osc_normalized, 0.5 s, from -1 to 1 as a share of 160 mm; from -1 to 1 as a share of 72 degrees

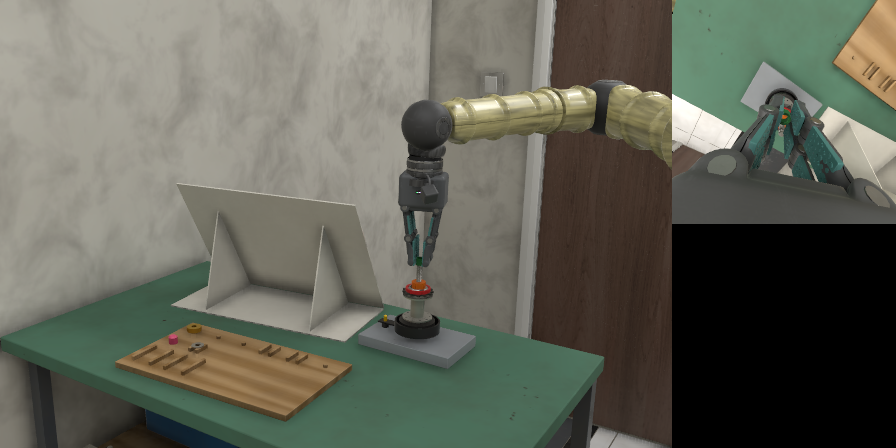R 505 -457 198, 1 1 -100, 97 -23 1, 12. Base. Camera 603 861 614, 4 -96 -27, -100 -4 0

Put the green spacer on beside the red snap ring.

[-0.055, -0.256, 0.021, 0.000, 0.000, 0.000, 0.86, 0.000, 0.000, 0.000]
